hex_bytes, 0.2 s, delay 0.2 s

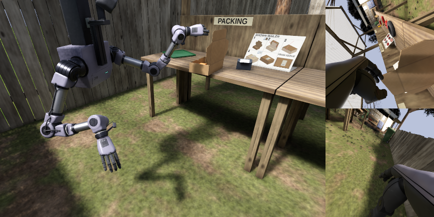R -275 681 690, 7 100 -2, 51 -5 -86, 96, tips 15 -12 123, 26 105 124, 5 106 125, -16 106 122, -40 102 103. L 308 161 1442, 66 17 73, -75 18 64, 25, tips 15 -26 125, 22 -66 126, 5 -66 126, -11 -40 66, -27 -38 59. Base. Camera 1332, -1 48 88, 100 3 0

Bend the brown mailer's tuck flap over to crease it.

800800800800800800000800800800800800800800800800800800800800800800800800800800800800BCA8008008008008008008008008008008008008008008007F1808800
